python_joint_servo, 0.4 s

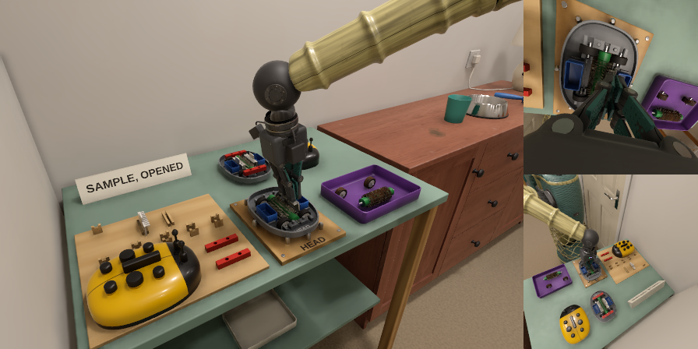R joints 145 31 28 105 -54 -68 52, 717 -273 877, -3 -16 -99, -22 -96 16, 2. Torso joints 411. Camera 336 172 1244, 63 -60 -49, -69 -72 -1
arm.servo_j([2.529, 0.533, 0.489, 1.827, -0.935, -1.191, 0.908])
arm.gripper.move(0.002)
torso.move(0.411)

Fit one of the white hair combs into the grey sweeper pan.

arm.servo_j([2.525, 0.563, 0.496, 1.831, -0.920, -1.166, 0.894])
arm.gripper.move(0.000)
